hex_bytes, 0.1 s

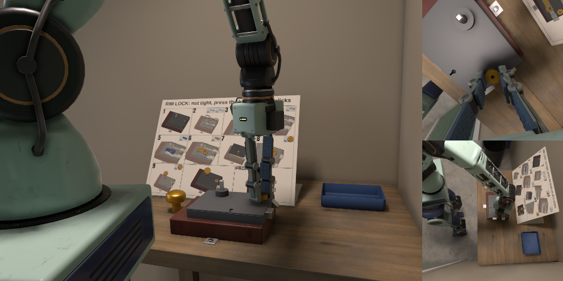R 93 220 680, 0 100 0, 72 0 69, 25. Base. Camera 304, -1 16 99, 100 5 0

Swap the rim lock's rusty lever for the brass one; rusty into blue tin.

80080080080080355AE59800800800
